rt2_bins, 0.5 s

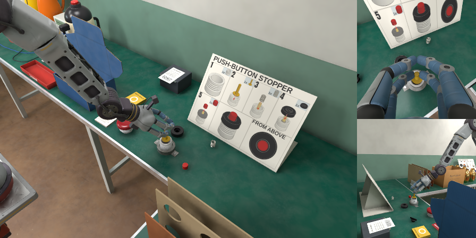R 839 -295 121, 65 -36 -67, -48 -88 0, 0, tips 18 -5 146, 18 8 146, -18 12 147, -18 -11 147. Base. Camera 336 -761 811, 56 46 -69, 64 -77 0

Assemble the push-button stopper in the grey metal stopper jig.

0 128 129 119 128 128 128 254 128 128 128 128 128 128 128 128 128 128 128 128 128 128 128
